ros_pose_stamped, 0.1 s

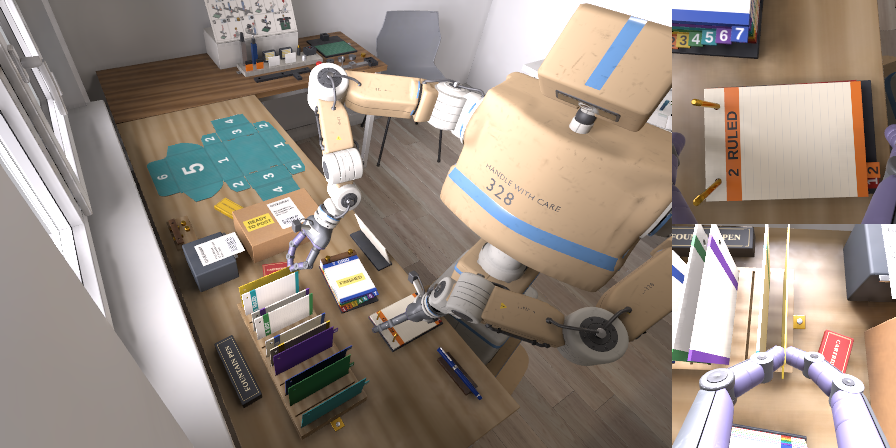R 464 -360 110, 56 -14 -82, -25 -97 -1, 0, tips 0 -5 145, 0 6 146. L 315 -97 25, -10 -40 -91, -96 26 -1, 126, tips 0 92 135, 0 -91 135. Base. Camera 861 111 914, -52 -45 -72, -70 71 7
right_pose: {position: {x: 0.4639, y: -0.3603, z: 0.1103}, orientation: {x: 0.946, y: -0.123, z: 0.298, w: 0.036}}
right_gripper: {position: 0.0000}
right_thumb: {thumb_x: 0.0000, thumb_y: -0.0052, thumb_z: 0.1450}
right_index: {index_x: 0.0000, index_y: 0.0061, index_z: 0.1458}
left_pose: {position: {x: 0.3152, y: -0.0966, z: 0.0250}, orientation: {x: 0.592, y: -0.777, z: 0.132, w: 0.167}}
left_gripper: {position: 0.1261}
left_thumb: {thumb_x: 0.0000, thumb_y: 0.0917, thumb_z: 0.1351}
left_index: {index_x: 0.0000, index_y: -0.0913, index_z: 0.1355}
base: {forward: 0.0000, left: 0.0000, turn_left: 0.000}

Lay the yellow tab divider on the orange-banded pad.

right_pose: {position: {x: 0.4632, y: -0.3601, z: 0.1144}, orientation: {x: 0.946, y: -0.123, z: 0.298, w: 0.036}}
right_thumb: {thumb_x: 0.0000, thumb_y: 0.0202, thumb_z: 0.1284}
right_index: {index_x: 0.0000, index_y: -0.0315, index_z: 0.1172}
left_pose: {position: {x: 0.3173, y: -0.0967, z: 0.0465}, orientation: {x: 0.595, y: -0.774, z: 0.136, w: 0.171}}
left_thumb: {thumb_x: 0.0000, thumb_y: 0.0913, thumb_z: 0.1355}
left_index: {index_x: 0.0000, index_y: -0.0905, index_z: 0.1361}
